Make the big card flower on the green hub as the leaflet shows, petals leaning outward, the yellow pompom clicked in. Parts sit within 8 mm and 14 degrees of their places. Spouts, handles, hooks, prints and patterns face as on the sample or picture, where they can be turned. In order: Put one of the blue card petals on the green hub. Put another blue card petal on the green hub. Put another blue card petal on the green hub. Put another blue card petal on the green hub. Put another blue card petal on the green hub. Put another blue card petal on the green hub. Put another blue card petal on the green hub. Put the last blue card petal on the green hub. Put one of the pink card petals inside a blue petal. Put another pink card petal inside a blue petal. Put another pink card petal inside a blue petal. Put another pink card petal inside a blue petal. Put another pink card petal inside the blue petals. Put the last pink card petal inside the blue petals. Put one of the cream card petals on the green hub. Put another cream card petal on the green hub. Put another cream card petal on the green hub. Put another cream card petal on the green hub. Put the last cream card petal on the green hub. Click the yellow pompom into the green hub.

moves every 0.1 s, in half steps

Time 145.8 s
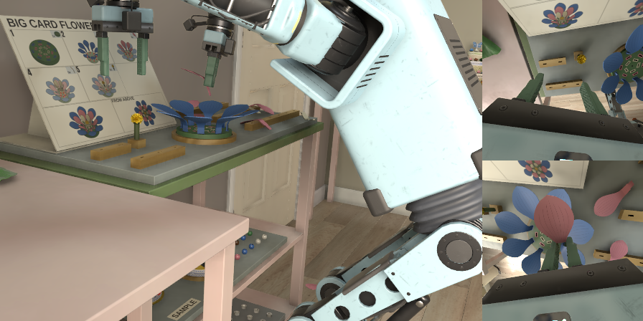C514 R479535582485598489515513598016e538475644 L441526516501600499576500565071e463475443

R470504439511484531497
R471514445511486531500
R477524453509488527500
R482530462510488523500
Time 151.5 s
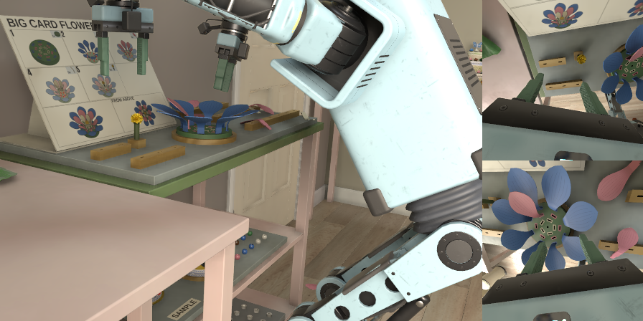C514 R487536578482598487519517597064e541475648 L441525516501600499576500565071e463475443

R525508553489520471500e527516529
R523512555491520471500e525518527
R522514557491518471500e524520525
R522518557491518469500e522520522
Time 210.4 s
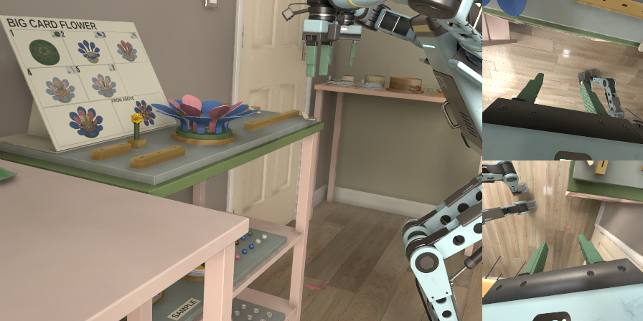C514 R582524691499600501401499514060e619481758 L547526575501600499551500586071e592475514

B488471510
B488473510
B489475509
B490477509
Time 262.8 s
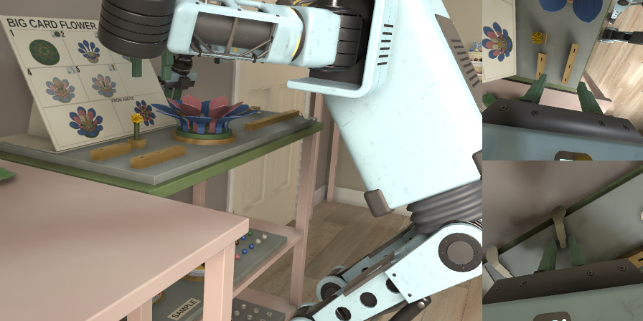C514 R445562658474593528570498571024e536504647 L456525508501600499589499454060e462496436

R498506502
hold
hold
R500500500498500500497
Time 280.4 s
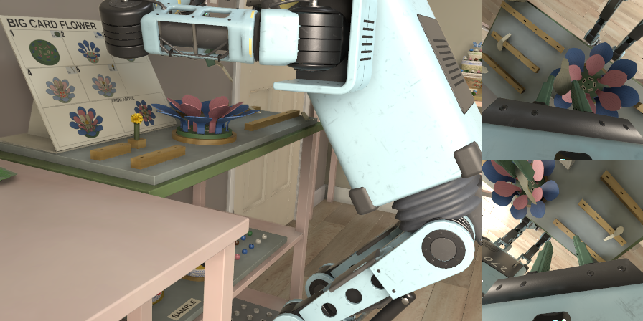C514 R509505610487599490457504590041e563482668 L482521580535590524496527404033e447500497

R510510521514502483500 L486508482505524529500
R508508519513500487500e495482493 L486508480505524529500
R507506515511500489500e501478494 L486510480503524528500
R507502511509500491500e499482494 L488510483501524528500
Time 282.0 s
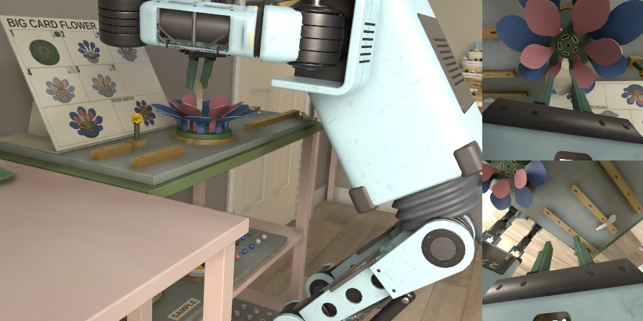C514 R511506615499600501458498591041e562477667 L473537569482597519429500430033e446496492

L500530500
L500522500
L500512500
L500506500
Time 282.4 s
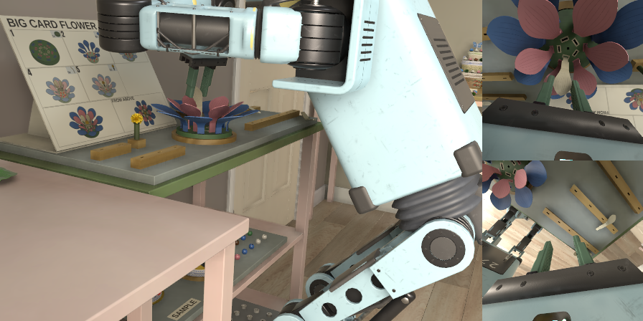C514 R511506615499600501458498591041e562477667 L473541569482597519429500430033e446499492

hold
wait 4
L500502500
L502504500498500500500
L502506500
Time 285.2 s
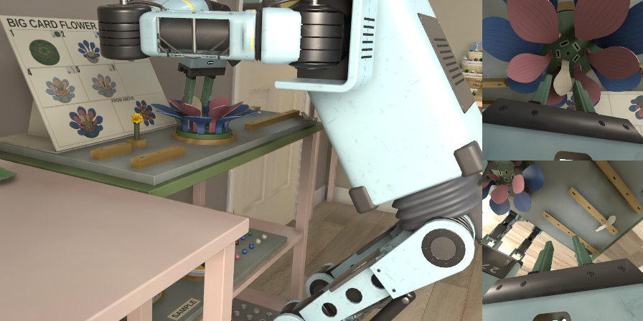C514 R509508615499600501461498592038e562476666 L473547570485598516429500430042e446502493

R441534522500516504500e482514498 L500476498
R429540527499518506497e476520498 L502466498500496500500
R421546528497520506500e467522493 L502464496502490498500
R417550530497520506497e467524493 L502472496502482496500
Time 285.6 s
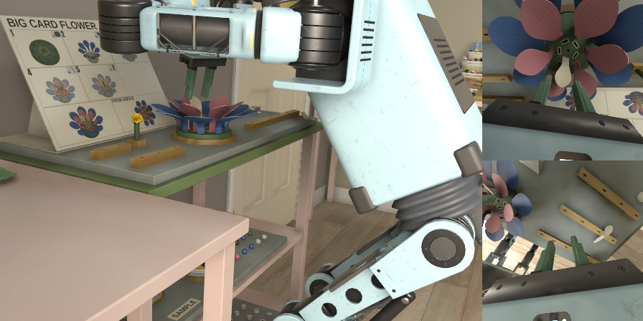C514 R493517621496600500475499597032e556480665 L474541569485598516431501427042e446499493

R412550531497522506500 L498480496502472496500
R412550531497522506500 L498486496505466494500
R412552531497522506500 L498486496505464492500
R411550529497520508500 L497486494505464492500
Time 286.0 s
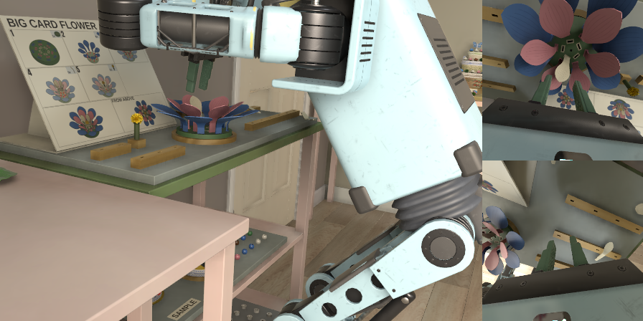C514 R474528628492600499491501600029e547486662 L473537568485598515450506413042e446497493

R411552527495520508500 L497488492505464492500
R411552523495522506497 L497490492505464492500
R411552521495522506500 L495490491505464494500
R412552517497520506500 L493490489505464494500
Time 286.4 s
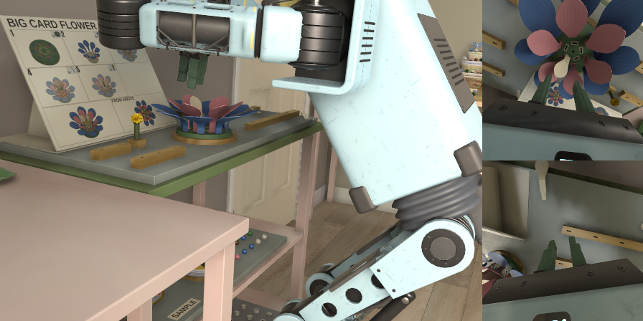C514 R455539634488599497507504600026e536493656 L472534567486598514477511403042e446497491

R416550512497520506500 L495490487505464492500e499492488
R421546504495518506500 L495492487505464492500e499488486
R430542497495516506500 L493492487503464494500e499496490
R439538486497514506500 L491492487503464494500e499500490
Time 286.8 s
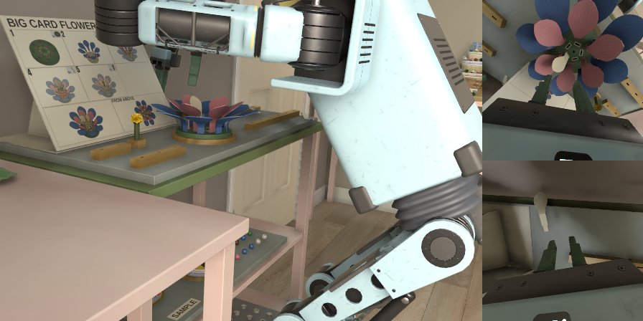C514 R438549636484599496520508598026e523499644 L471532564486598514505514401042e446495489

R448534477498512504500 L493494487503464492500e499498488
R458524474 L493492487505464494500
R468522475500502502500 L491494487505464494500
R478518480 L491494487505464494500
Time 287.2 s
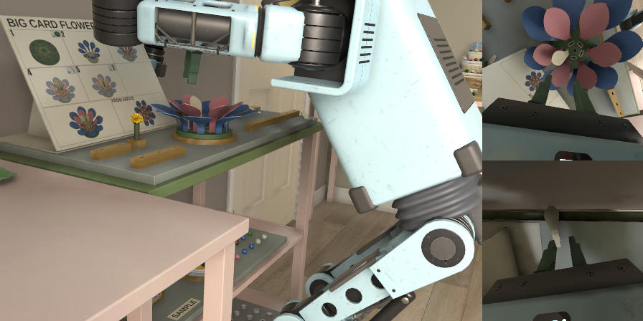C514 R429555631482598495525509596026e515502633 L469531561487598513532516407042e446495486

R484512484 L493494487503462494500
R489506491 L493494487503462494500
L491496487503464494500
L491496487503464494500e500488482
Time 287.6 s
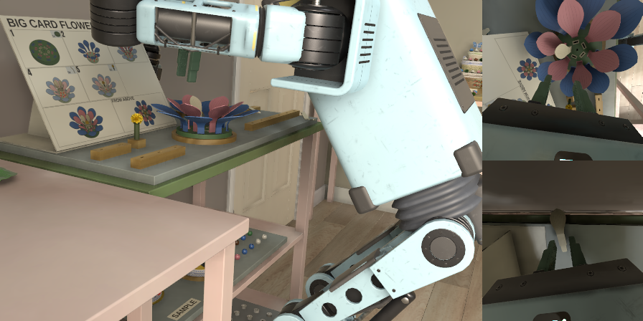C514 R426557628482598495526509596026e513503629 L468530559488599512555516418042e445495483

L491496487503464494500e502474480
L491496487503464494500e502474478
L491496485505464494500e502488480
L493496485503464494500
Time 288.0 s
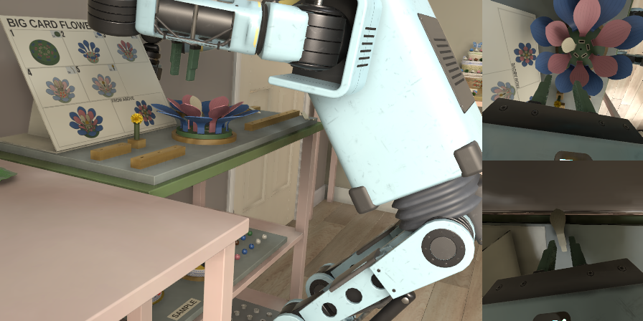C514 R426557628482598495525509596026e513503629 L466529555489599511579515440042e446491478

L491498487503464494500
L491496487503464494500
L491498485503464494500
L491498485502462496500
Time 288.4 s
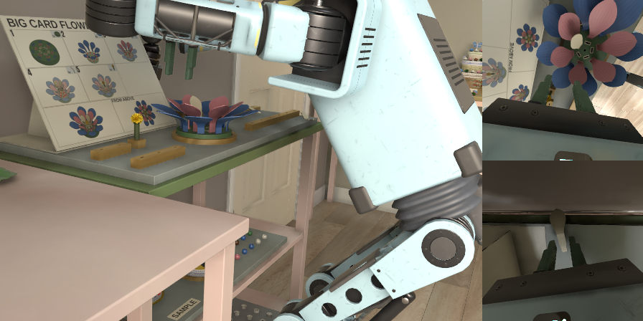C514 R426557628482598495526509596026e513503629 L464528552491599510593512464042e446491475

L491498487502462496500
L491498487502464496500
L491498485503464494500
L491498485503464494500
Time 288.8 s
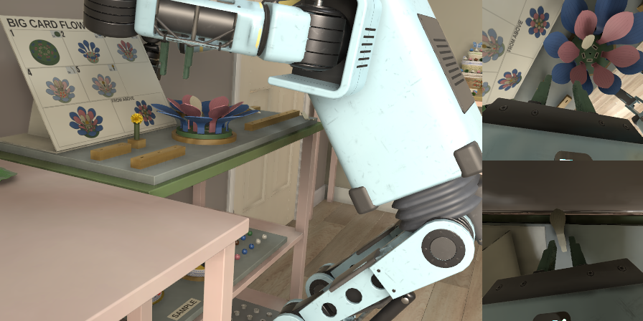C514 R426557628482598495526509596026e513503629 L462528549491599509599510492042e446491472

L491498487500464496500
L491498487500464496500
L491498485502462496500e502494482
L489498485502462496500e504492482
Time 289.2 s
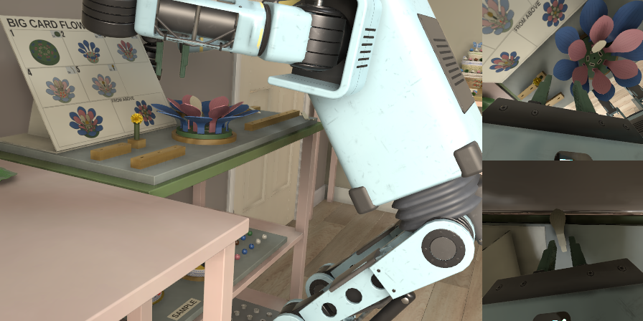C514 R426557628482598495526509596026e513503629 L460527546492599508598506521042e446490468

L491498487502466496500
L495500493500480496500
hold
L500500500
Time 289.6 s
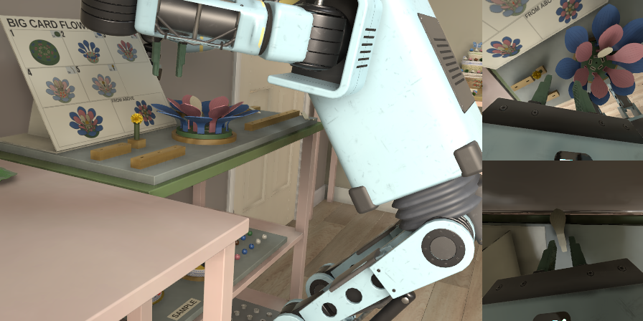C514 R426557628482598495526509596026e513503629 L459527544493599507593504536042e447490467

hold
L500500498500498500500
L497500494500484500500
L491498489502470498500
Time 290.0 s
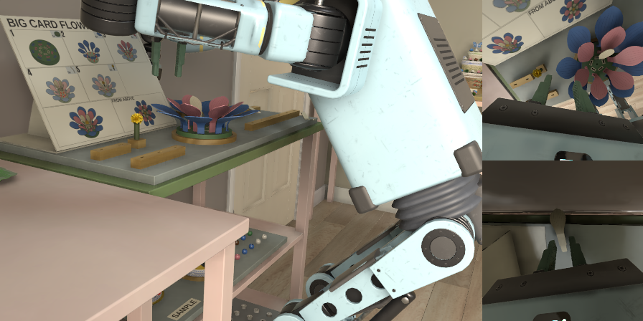C514 R426557628482598495526509596026e513503629 L458527544493599507591504541042e447490466

L489498487502464496500
L489498485503462494500
L491500485500462496500
L491500485500462496500
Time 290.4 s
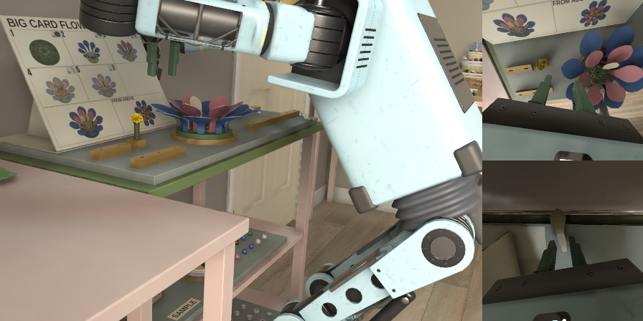C514 R426557628482598495525509596026e513503629 L456527540494600506574501567042e447490463

L491498485500464496500
L489498485500464496500
L489500485500462496500
L489500485500462496500e506492484
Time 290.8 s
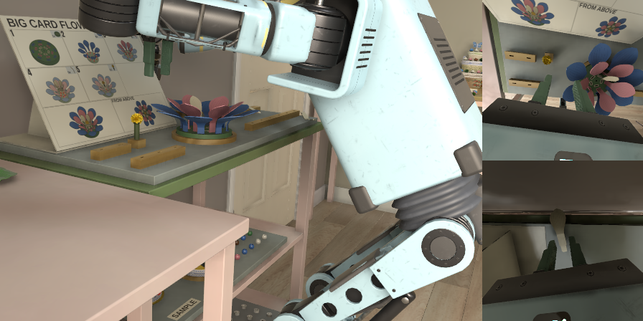C514 R426557628482598495526509596026e513503629 L454527537495600505555499584042e448490460

L489500485500464498500
L491498487502464498500
L491498485502462496500
L489500485500462496500
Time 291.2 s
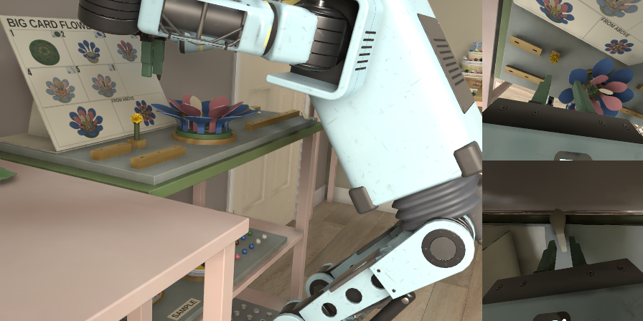C514 R426557628482598495526509596026e513503629 L452526533496600505525497597042e449489456

L489500485500464498500
L489500485500464498500
L489500485500464496500
L489500485500464496500
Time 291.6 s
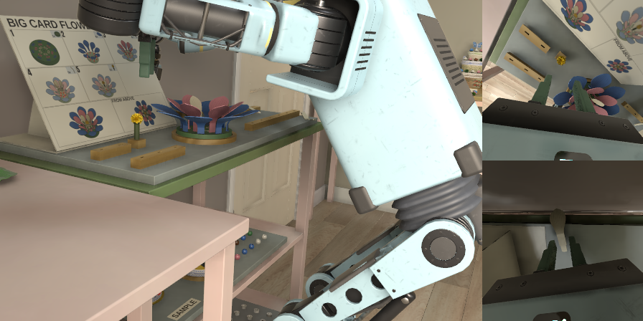C514 R426557628482598495526509596026e513503629 L449526530497600504498496600042e450489453

L491500485498462498500
L489498485498462498500
L489498485500464498500
L490500483500464498500e508492483
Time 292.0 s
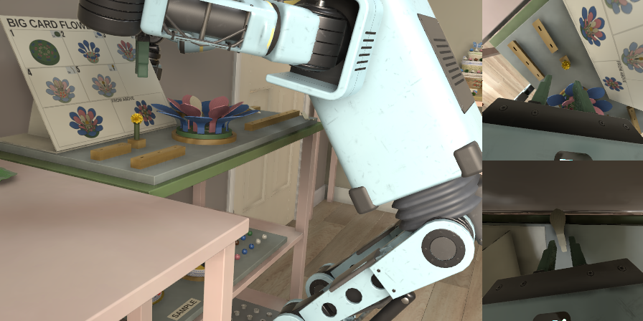C514 R426557628482598495526509596026e513503629 L447526527497600502470497595042e451490451

L489500485500462498500
L489498485500462498500
L491500485498464498500
L489500485498464498500
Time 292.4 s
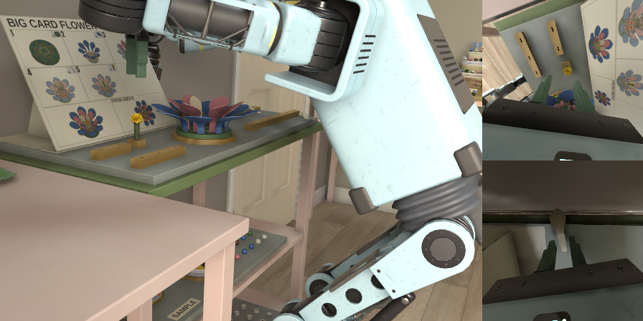C514 R426557628482598495526509596026e513503629 L445526524498600501447498585042e452489448

L489500485500464498500
L489500485500462498500
L491500485498462498500
L491498487498464498500
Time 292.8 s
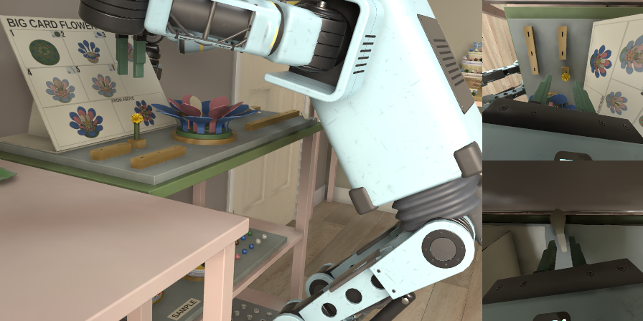C514 R426557628482598495526509596026e513503629 L443526520499600500423499563042e453489446

L491498487500464498500
L493498487500466498500
L493498489498470498500
L495498491498474500500
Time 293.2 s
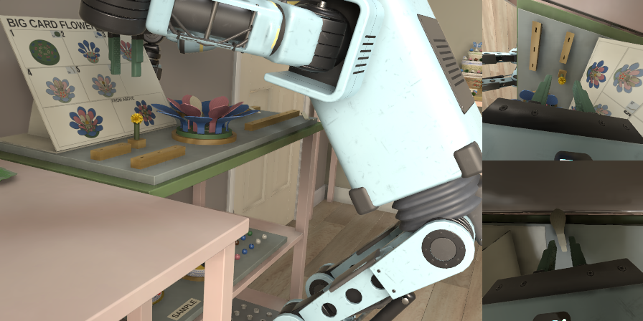C514 R426557628482598495526509596026e513503629 L441526518500600500411500545042e454489444

L497500494500476500500
L497500494500480500500
L496498496498484500500
L496498498498486500500
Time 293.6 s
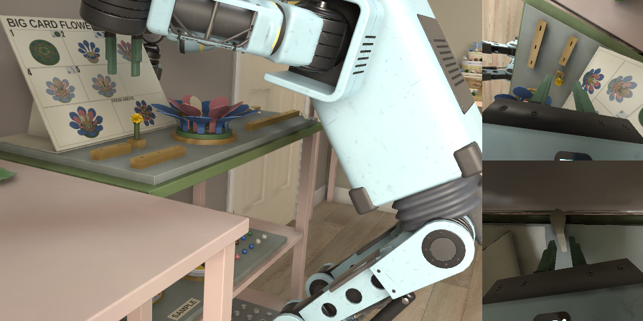C514 R426557628482598495526509596026e513503629 L440525517500600499404501529042e454489443

hold
hold
hold
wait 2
R496510498500500498500
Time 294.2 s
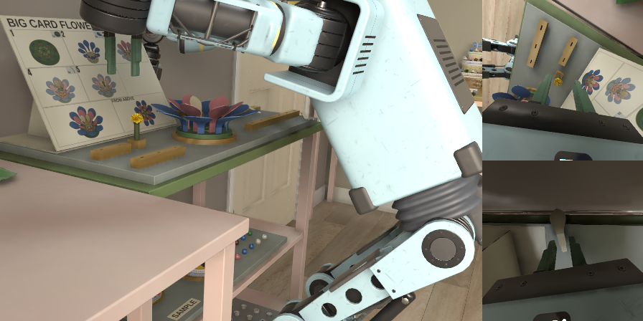C514 R426557628482598495526509596026e513503629 L440525517500600499404501527042e454489444

R492522495502502496500
R492526495
R496522498502500500500
R498516500
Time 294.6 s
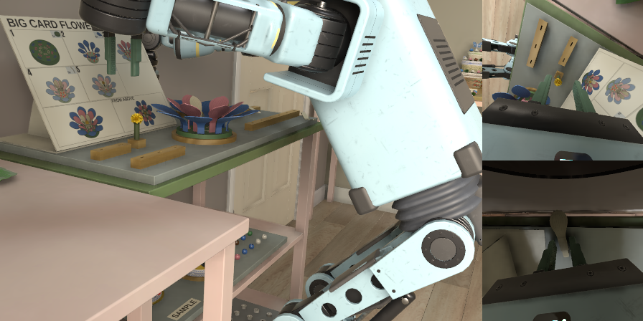C514 R425562627483599497526508596026e511505624 L440525517500600499404501527042e454489444

R498512502
R498506500
R498504498500500500497
hold
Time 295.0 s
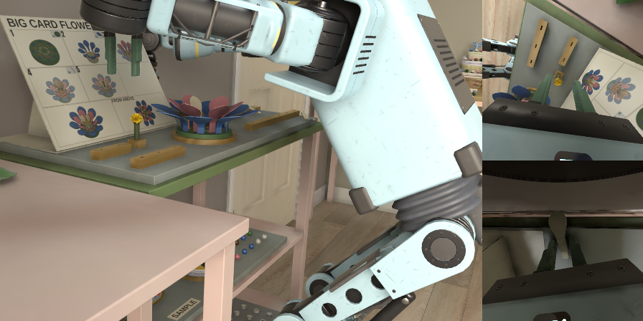C514 R425563628483599497527507596023e511506623 L440525517500600499404501527042e454489444

hold
R500504498500500500497
hold
R498504498498500500497
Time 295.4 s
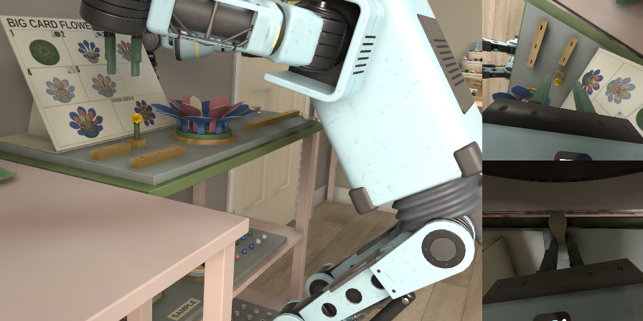C514 R425563628483599497527507596017e511506623 L440525517500600499404501527042e454489444

hold
R498502498500498500497
hold
hold
R500502500
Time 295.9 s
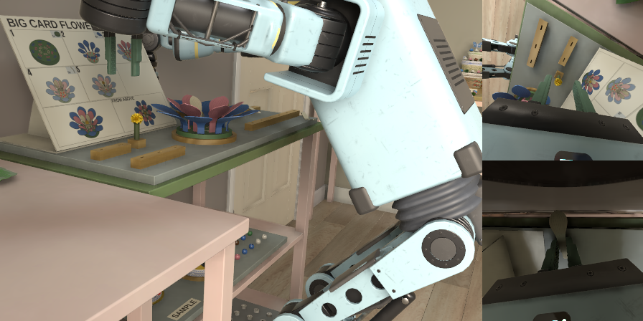C514 R425563628484599497526507596016e510506622 L440525517500600499404501527042e454489444

R504500500
R508496503
R513492507
R519486510
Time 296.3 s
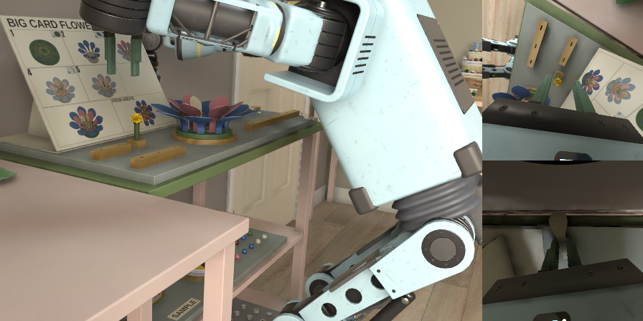C514 R426562628484599497526507596016e512506627 L440525517500600499404501527042e454489444

R521486510e524486543
R521486510
R521486510
R521486508
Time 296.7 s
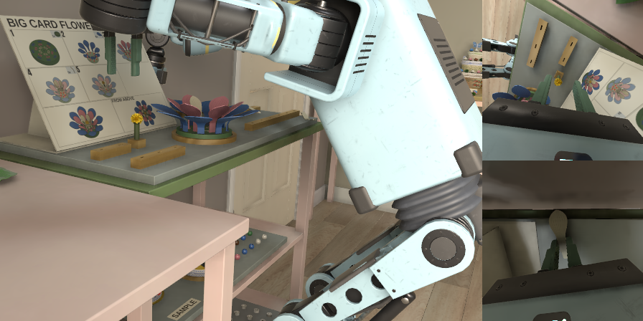C514 R431559631484599497526507596016e517503635 L440525517500600499404501527042e454489443

R519484508
R519484508
R517482508
R513482507
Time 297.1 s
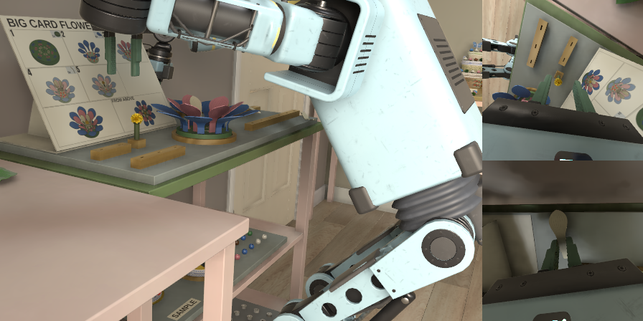C514 R435556632483599497526507596016e521502641 L440525517500600499404501527042e454489443

R512482505
R510484505
R506490503
hold
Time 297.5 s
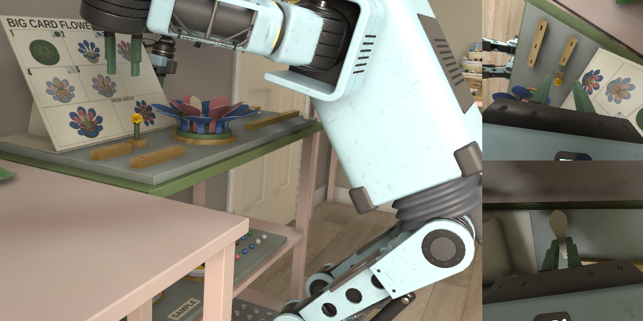C514 R437553633484599497526507596016e523500644 L440525517500600499404501527042e454489443

hold
hold
hold
R500480500
R500460500
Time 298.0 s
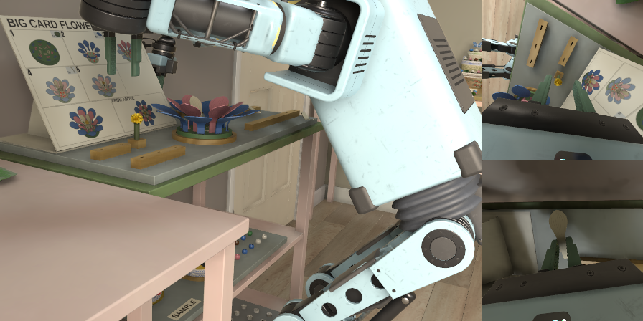C514 R437551633484599497526507596016e523499643 L440525517500600499404501527042e454489444

R500442500498498502500
R500430498498496504500
R503414494495492506500e510456505
R507406487493488507500e511450507
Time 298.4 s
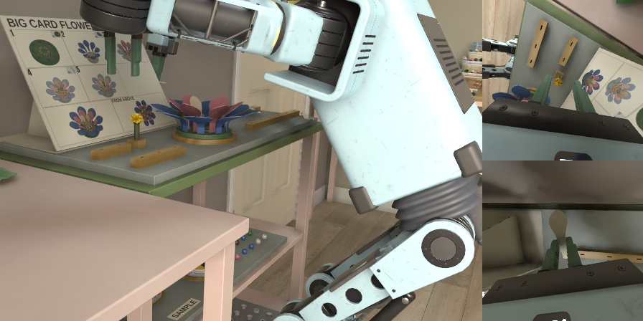C514 R437536632481598494522510597016e524492644 L440525517500600499404501527042e454489444

R514400481493486509500
R519402474493484509500
R523406468493482511500
R528406463493482513500
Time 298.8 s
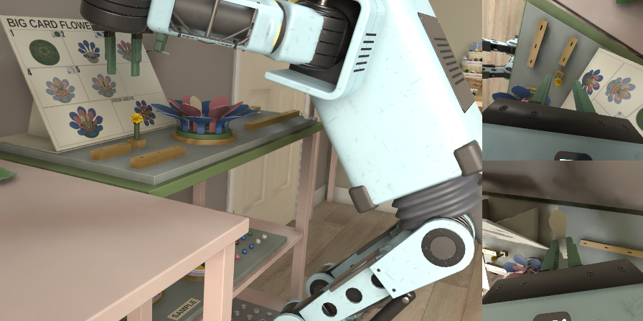C514 R440517628476596488512515598016e528484647 L440525517500600499404501527042e454488443

R533410455491480513500
R537416450490480515500e530474519 L502498502502500500506
R542422444492478517500e536474522 L509490511502504498500
R546426440492478519500 L520478522502510496500
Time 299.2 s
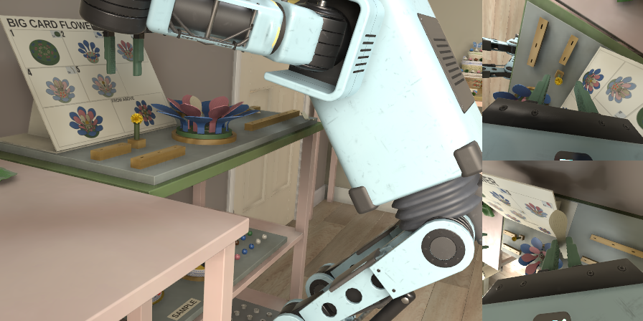C514 R449496616466591477492522597016e535478651 L441525517501600500404501528048e454488444

R549432437490476521500 L529466535504512496500
R551442433490474523500 L534460544505514494500e495462528
R553452429491476525500 L541450550507518495500e496452536
R555460429491476525500 L547442555507518495500e496454544
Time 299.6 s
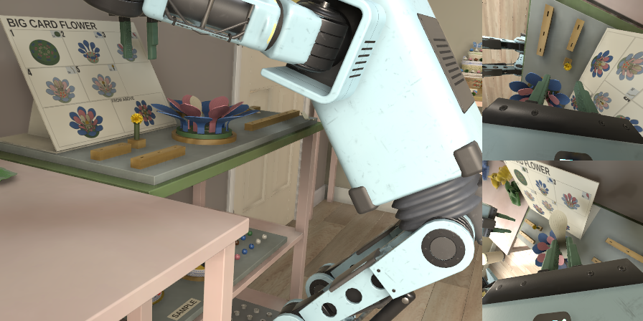C514 R460483601456582464470525592016e541477656 L448516527505600503408503539048e453481451

R555472431493476527500 L548440559507520495500
R553484433493478527500 L550438561509520493500
R551498433493478527500e524518521 L552440564511522493500
R551510431495478530500 L552442566511524495500
